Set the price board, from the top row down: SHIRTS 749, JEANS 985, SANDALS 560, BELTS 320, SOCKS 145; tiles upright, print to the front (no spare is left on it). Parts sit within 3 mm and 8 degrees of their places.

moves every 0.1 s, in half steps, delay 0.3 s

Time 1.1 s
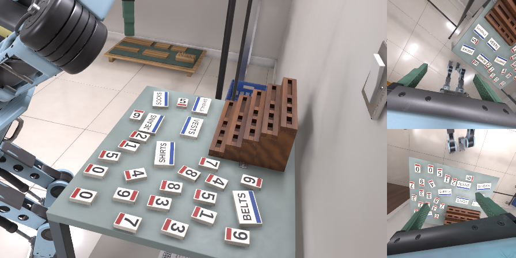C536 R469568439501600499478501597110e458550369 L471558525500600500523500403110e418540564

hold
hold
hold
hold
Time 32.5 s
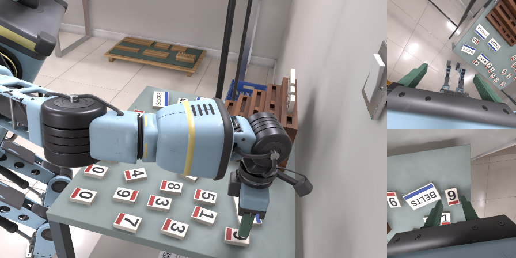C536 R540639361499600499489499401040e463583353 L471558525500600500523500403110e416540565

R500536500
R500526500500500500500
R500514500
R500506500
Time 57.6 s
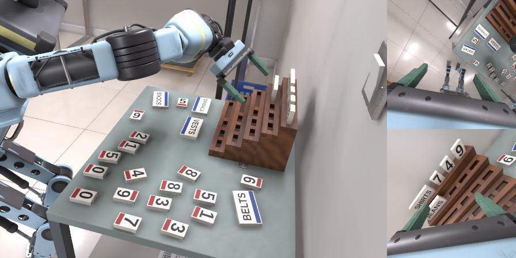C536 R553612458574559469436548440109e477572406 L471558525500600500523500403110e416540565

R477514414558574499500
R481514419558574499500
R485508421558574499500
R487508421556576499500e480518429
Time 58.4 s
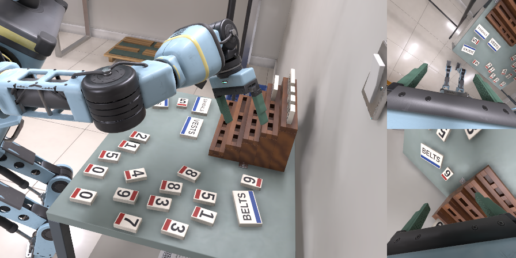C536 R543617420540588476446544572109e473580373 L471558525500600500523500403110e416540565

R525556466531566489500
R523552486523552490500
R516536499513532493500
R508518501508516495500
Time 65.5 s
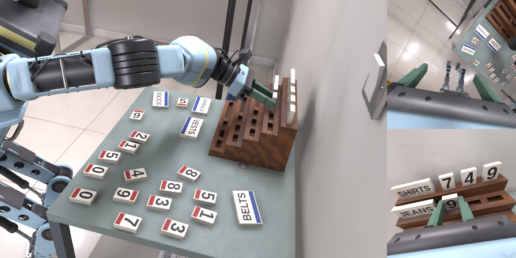C536 R567618454590538480478500402033e478575402 L471558525500600500523500403110e416540565

R500500500500500500510
hold
hold
hold
R494496500
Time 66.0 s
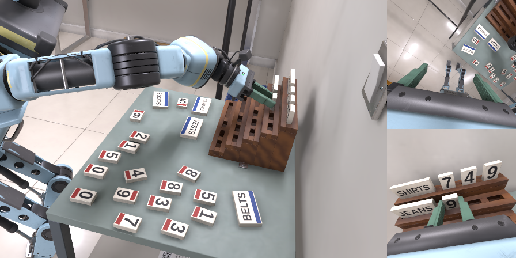C536 R567619454590538480478500402035e478576402 L471558525500600500523500403110e416540565

R484490503
R468486499503500508500
R445482487510500521500
R429488462519502541500e482460427
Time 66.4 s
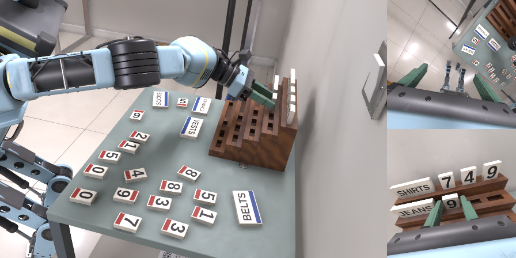C536 R566618454590538479478500402043e478575402 L471558525500600500523500403110e416540565

R418504437527504560500
R413518421530504570500
R410528411530504572500
R410534407526506570500e468516400
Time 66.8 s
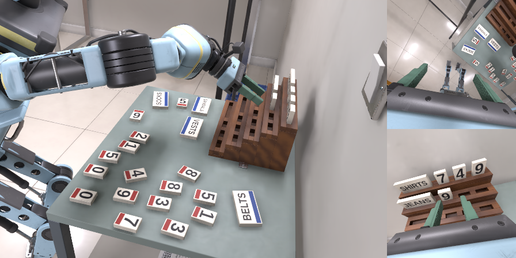C536 R555615451583553482477503403043e475569393 L471558525500600500523500403110e416540565

R408540403524506570500e467522410
R410544405522508570500
R416548407520508575500
R427546418518508573500
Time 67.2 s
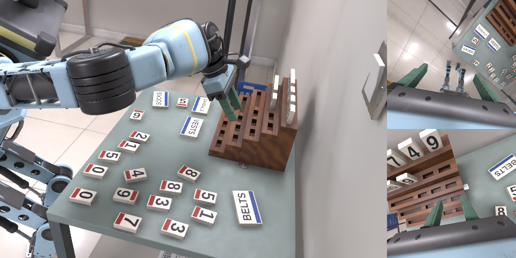C536 R536621432544589495469510405043e469570369 L471558525500600500523500403110e416540565

R442544435516508569500
R462538455512506553500
R480532476507504532500e508520505
R491522489501502516500e504508506
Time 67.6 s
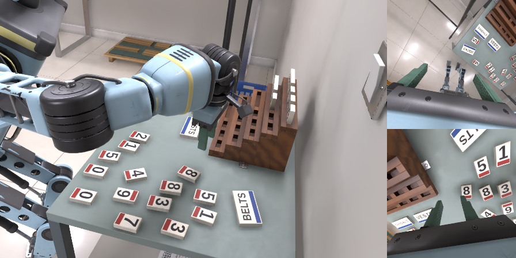C536 R516631410486598511458504409043e464580355 L471558525500600500523500403110e416540565

R496512496e502500504
R500506498
R500502500
hold
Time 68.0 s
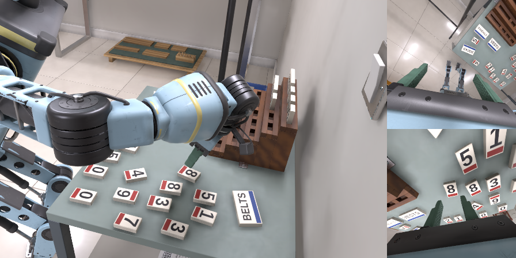C536 R512637406466593516456499410043e465583356 L471558525500600500523500403110e416540565

hold
hold
R500510500
R498520498
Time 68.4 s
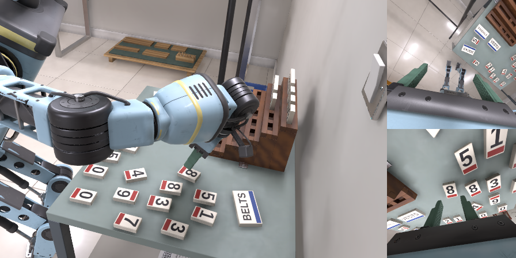C536 R512638406465593515456498410043e465583356 L471558525500600500523500403110e416540565

R498532496
R498538498
R498540500
R500536500
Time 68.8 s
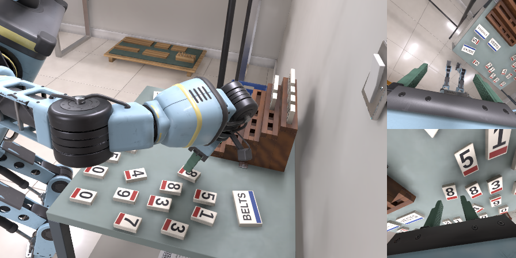C536 R512642405466593515456498410043e465585356 L471558525500600500523500403110e416540565

R500526500
R502514500
hold
R500502500
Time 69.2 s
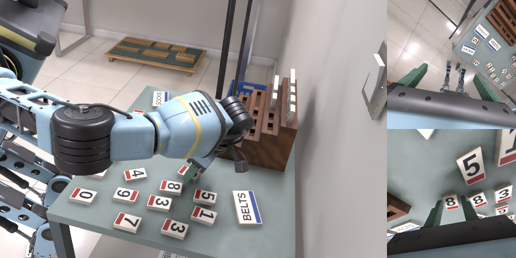C536 R511649405465593515456498410043e465588355 L471558525500600500523500403110e416540565

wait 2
R500502500500500500460
R500502500500500500460
R500502500500500500460
hold
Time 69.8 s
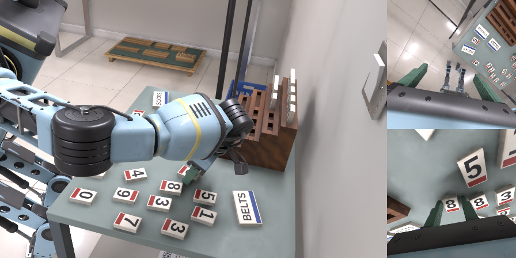C536 R511650405466593516456499410043e465589356 L471558525500600500523500403110e416540565

R500496500
R500484500
R509462507497498492500
R524442518494498476500e494464500
R545430534490496455500e494454502
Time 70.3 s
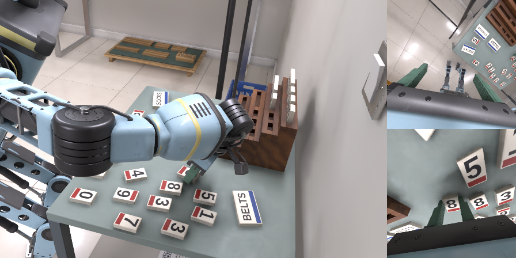C536 R511650405466593515456498410033e465588356 L471558525500600500523500403110e416540565

R566426549487492437500e499452512
R583424561482490429500e504446528
R590428565480492429500
R596428568480492429500
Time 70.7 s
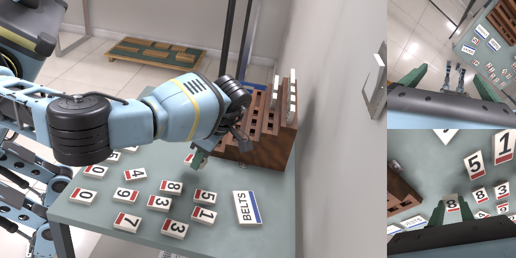C536 R519636410489599509459504409033e464579357 L471558525500600500523500403110e416539565

R598434570478492432500
R598440568474494430500e522468572
R598450566472494426500e522478576
R585462559472494430500e522494572
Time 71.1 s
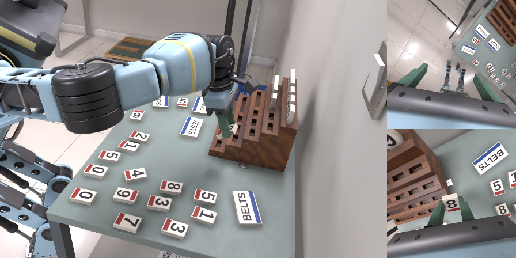C536 R537622423536593497468509406033e467572365 L471558525500600500523500403110e416540565

R566482545473498440500e519508563
R546496526480500453500e516514549
R531510513488500471500
R516510505493500487500
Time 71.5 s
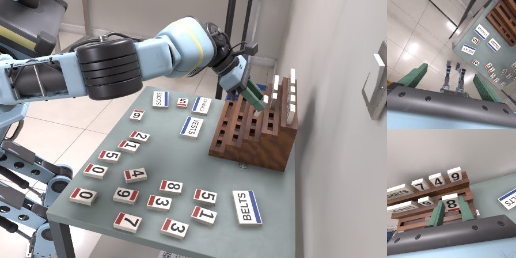C536 R557611438578560484477504403033e472567381 L471558525500600500523500403110e416540565

R506510500
hold
R500504498
hold
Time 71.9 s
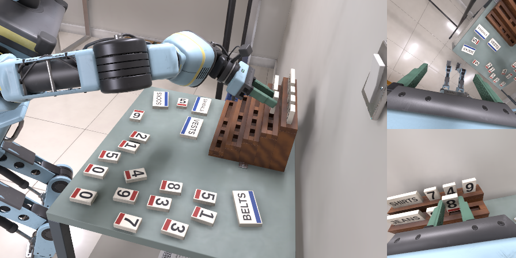C536 R564611442590538480478499402033e475570389 L471558525500600500523500403110e416540565

R500500500
hold
R500502500
R500508500
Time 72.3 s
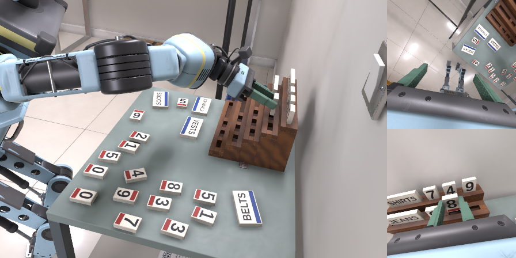C536 R565612442590538479478499402033e475571389 L471558525500600500523500403110e416540565

R500512498
R500516498
R500520500
R498522500
R500518500
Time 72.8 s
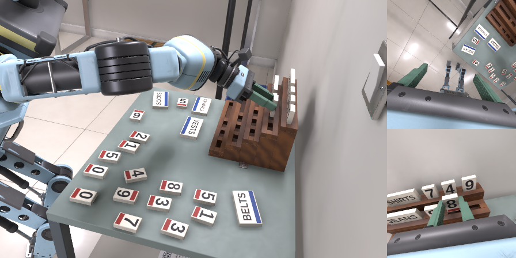C536 R565614441590538479478499402033e476572389 L471558525500600500523500403110e416540565

R500514500
R500510500
hold
hold
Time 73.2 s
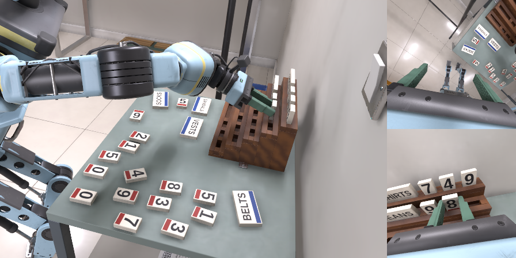C536 R564618442590538479478499402033e476574389 L471558525500600500523500403110e416540565

R500500500500500500510
hold
hold
hold
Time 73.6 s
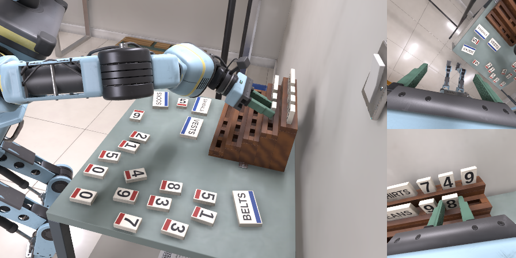C536 R564619442590538479478499402033e476574389 L471558525500600500523500403110e416540565

R498500500
R488494503
R476488502500500502500
R459484487503500516500
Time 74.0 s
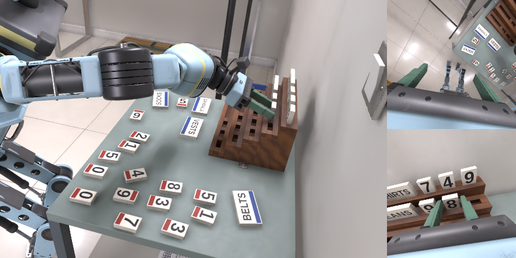C536 R564619442590538479478499402043e476574389 L471558525500600500523500403110e416540565

R443484471507500534500
R435496441513500555500
R433512417514500571500e465480417
R434524401514500577500e465494419
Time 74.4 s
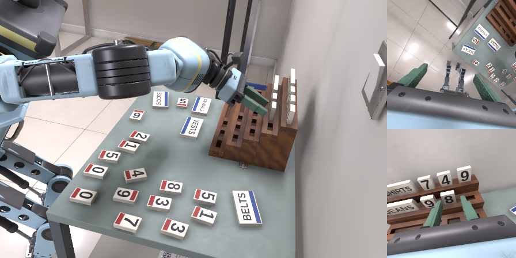C536 R557616440587546480478499402043e475572386 L471558525500600500523500403110e416540565

R431532393516500577500e467512422
R431538389516498575500e472524432
R432542387516498575500e480530448
R437546391517498579500
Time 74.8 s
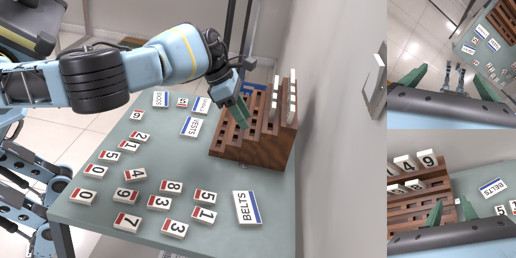C536 R543619421552584486478497402043e468568369 L471558525500600500523500403110e416540565

R446548402516498577500
R460544423514500567500
R474536448510500553500
R484530471507498534500
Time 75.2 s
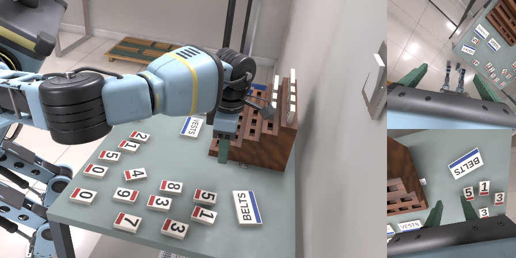C536 R528629397497600498481498402043e463574357 L471558525500600500523500403110e416540565

R491524487503498516500
R495516492501500508500
R500508496
hold
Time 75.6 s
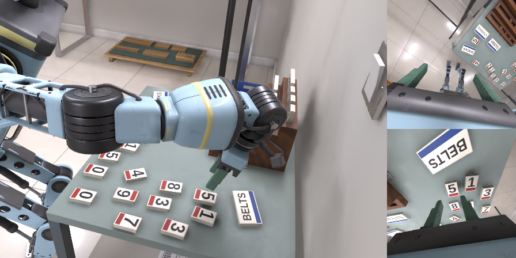C536 R523636388464593506482499402043e468582362 L471558525500600500523500403110e416540565

R500502500
hold
hold
R500510500
R498520500
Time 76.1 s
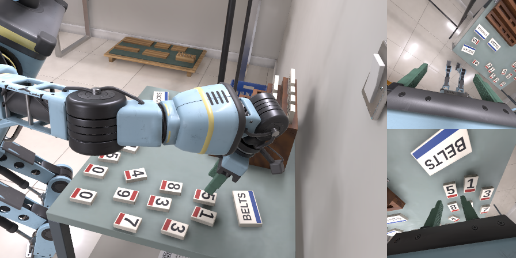C536 R523638387462592506482499402043e469584363 L471558525500600500523500403110e416540565

R496532500e498506498
R498538500
R500536498498500500500
R500534498
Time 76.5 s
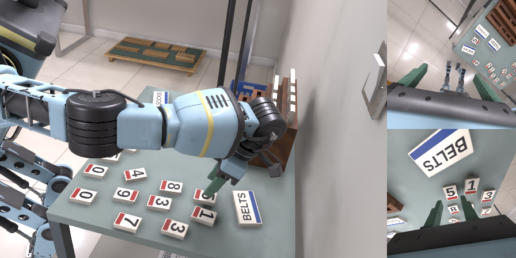C536 R522642387462592506482499402043e469585362 L471558525500600500523500403110e416540565

R500526500
R500516500
R500506500
hold
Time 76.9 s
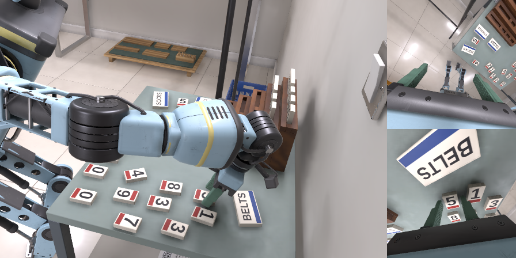C536 R522649387461592505482498402043e469588362 L471558525500600500523500403110e416540565

hold
R500502500500500500460
R500502500500500500460
R500502500500500500460
R500502498500500500490
R500500498500500500490
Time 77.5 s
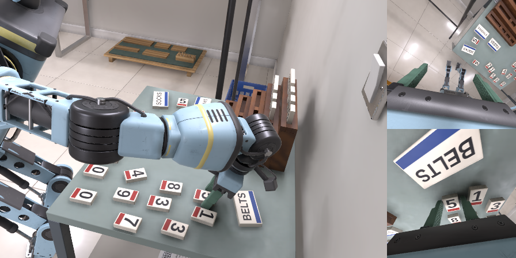C536 R522650387462592505482498402043e469588362 L471558525500600500523500403110e416540565

R500490500500502500490
R502474502500502498500
R511452515497500484500
R523436530491500467500e482452481
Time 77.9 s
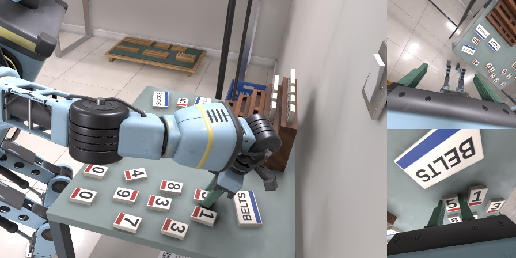C536 R522650387462592506482499402033e469588362 L471558525500600500523500403110e416540565

R540428547488500447500e476446478
R555426564486502433500e477448484
R564426575486502427500e488454501
R573424582486500425500e497454518
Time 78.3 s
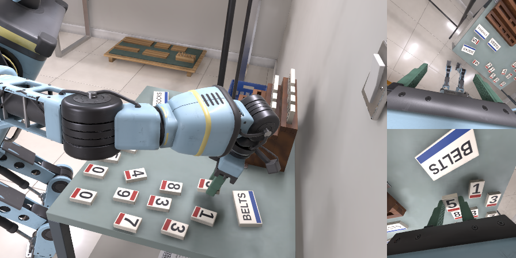C536 R525641390474596503481498402033e467582360 L471558525500600500523500403110e416540565

R577426586486500425500
R577434584486502425500
R575446580486502425500
R568458571484500425500
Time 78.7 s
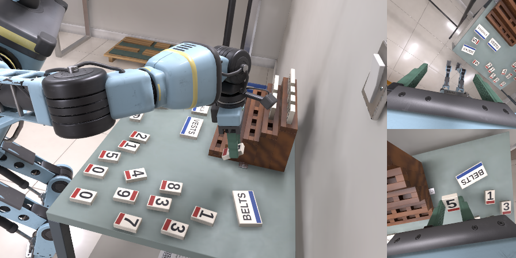C536 R539624406528596491480497402033e464571360 L471558525500600500523500403110e416540565

R555476554486500433500
R539492537490500447500
R528504520493500464500
R517510509496500480500
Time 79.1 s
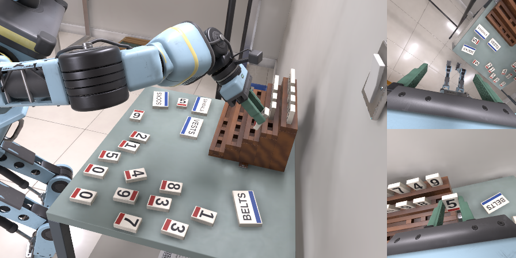C536 R556610425579559481478498402033e470568373 L471558525500600500523500403110e416540565

R508510501497500492500
R502506500
hold
hold
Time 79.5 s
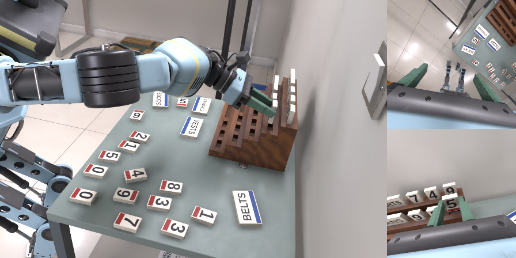C536 R561611429590539480478500402033e472571376 L471558525500600500523500403110e416540565

R500506498e500496504
R500510498
R500514500
R500518498
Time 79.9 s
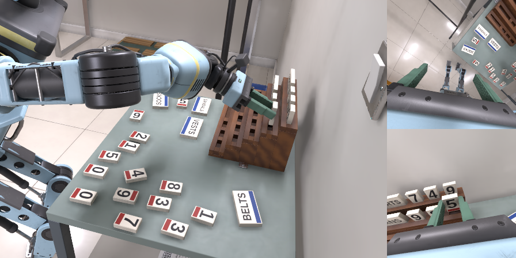C536 R562612429590538480478499402033e472571377 L471558525500600500523500403110e416540565

R500520498
R500522500
R500520500
R500512500
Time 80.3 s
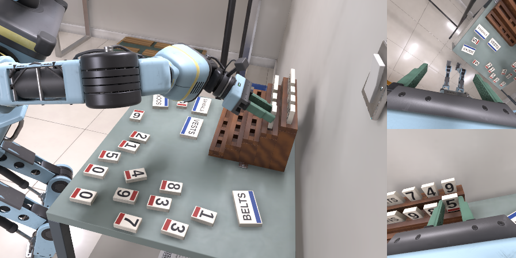C536 R562615429590538480478499402033e472572377 L471558525500600500523500403110e416540565

R500504500
R500502500
hold
hold
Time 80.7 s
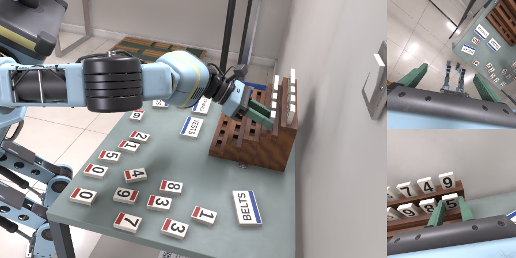C536 R562619429590538480478499402033e473574377 L471558525500600500523500403110e416540565

R500500500500500500510
hold
hold
hold
R494498500
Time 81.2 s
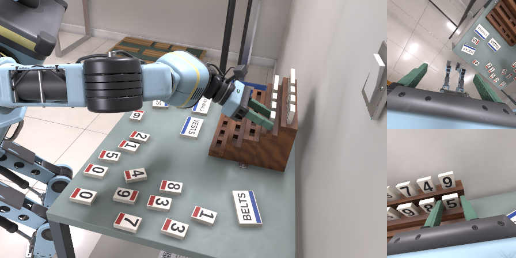C536 R562619429590538480478499402043e473574377 L471558525500600500523500403110e416540565

R484492503
R471484514500500506500
R454480530503500516500
R444486553506500530500
R442498575508500546500e504472546
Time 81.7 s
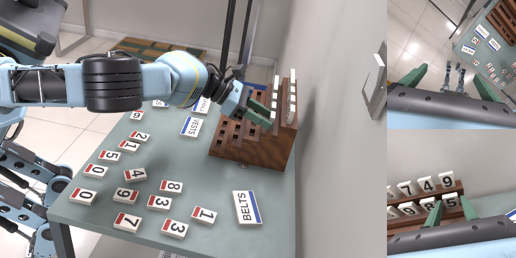C536 R560618429590538480478499402043e473573377 L471558525500600500523500403110e416540565

R439508593511500555500e507474566
R436516604511498557500
R437522608511498557500
R437528610511500557500
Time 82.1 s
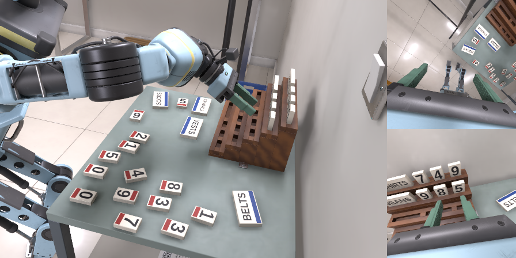C536 R549616440580557481478498402043e473568381 L471558525500600500523500403110e416540565

R439532607511498555500
R442534603510498553500e504530596
R449534592510498553500e498534598
R460530578510498549500
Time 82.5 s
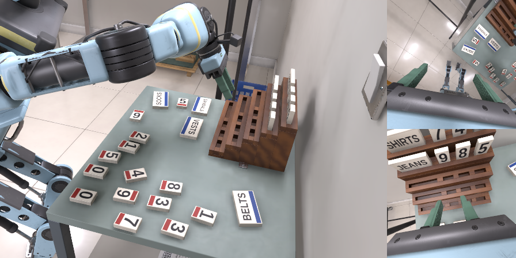C536 R535620464548587488480497402043e476568400 L471558525500600500523500403110e416540565

R471530559510500543500
R481528540509500533500
R488522523506500524500
R493520513503500512500
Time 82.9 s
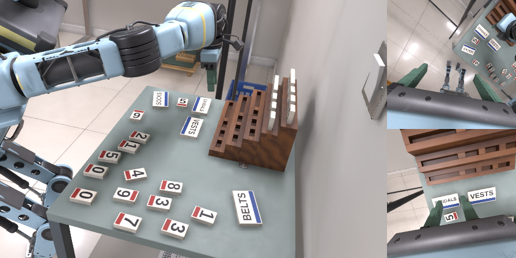C536 R523627484509599495483497402043e476576422 L471558525500600500523500403110e416540565

R497516506502500504500
R500510502
R502504500500500500500
hold
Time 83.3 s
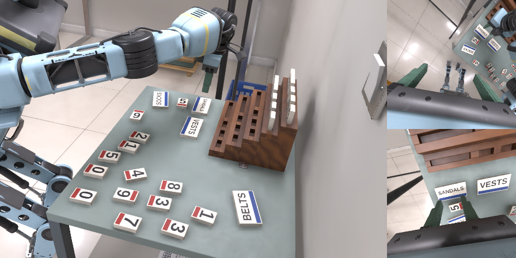C536 R520633491490599500483498401043e474583433 L471558525500600500523500403110e416540565

hold
R500504500500500500540
R500510498500500500540
R500518498500500500540
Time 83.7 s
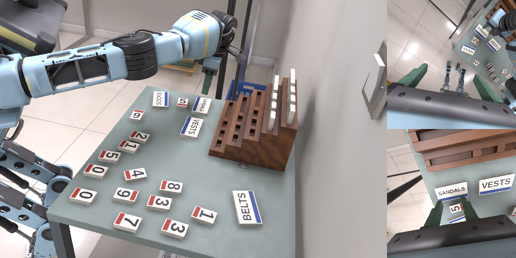C536 R520634491489599500483499401043e474584434 L471558525500600500523500403110e416540565

R500522498500500500540
R500528498500502500531
R500532498
R500536500500500500500
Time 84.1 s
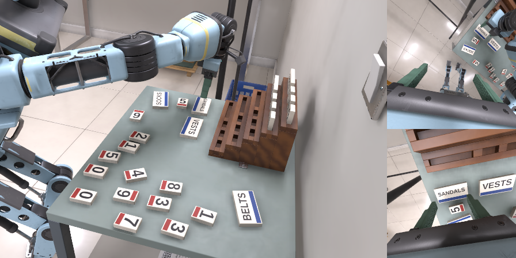C536 R520636491489599500483499401079e474585433 L471558525500600500523500403110e416540565

R500538502
R500538500
R500534500
R500526500
